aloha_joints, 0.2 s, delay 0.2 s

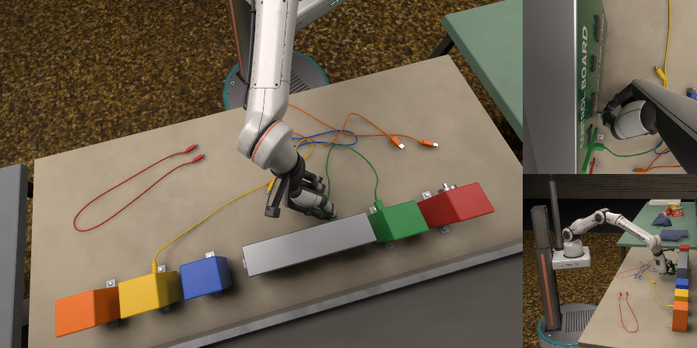R joints 43 56 57 11 75 64, 737 -403 883, 73 54 -41, -30 -29 -91, 0, tips 33 74 169, 32 103 183, 9 61 105, -14 57 94, -30 56 84. Torso joints 479. Base. Camera 743 -598 1510, -29 16 -94, 60 80 -4
[0.756, 0.972, 0.996, 0.187, 1.302, 1.114, 0.00, 0.033, 0.074, 0.169, 0.032, 0.103, 0.183, 0.009, 0.061, 0.105, -0.014, 0.057, 0.094, -0.030, 0.056, 0.084, 0.479, 0.000, 0.000, 0.000]

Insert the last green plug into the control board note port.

[0.768, 1.016, 0.934, 0.206, 1.356, 1.065, 0.00, 0.034, 0.078, 0.167, 0.032, 0.094, 0.183, 0.009, 0.062, 0.105, -0.014, 0.057, 0.094, -0.030, 0.056, 0.085, 0.479, 0.000, 0.000, 0.000]
